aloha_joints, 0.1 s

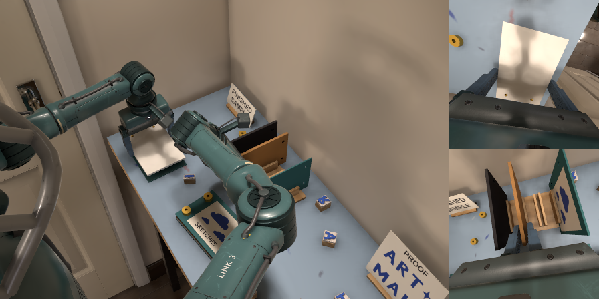R joints 80 4 -101 61 -127 78 99, 620 -52 85, 47 -29 -83, -53 -85 -1, 15. L joints 64 15 -59 43 56 -87 -99, 613 199 38, 0 1 -100, -86 51 0, 102. Torso joints 459. Base. Camera -27 -390 978, 56 33 -76, 47 -88 -4
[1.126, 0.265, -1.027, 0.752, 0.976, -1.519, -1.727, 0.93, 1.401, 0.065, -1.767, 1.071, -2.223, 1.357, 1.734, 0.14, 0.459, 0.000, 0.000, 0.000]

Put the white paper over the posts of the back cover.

[1.124, 0.263, -1.027, 0.746, 0.975, -1.515, -1.730, 0.88, 1.401, 0.065, -1.767, 1.071, -2.223, 1.358, 1.734, 0.14, 0.459, 0.000, 0.000, 0.000]
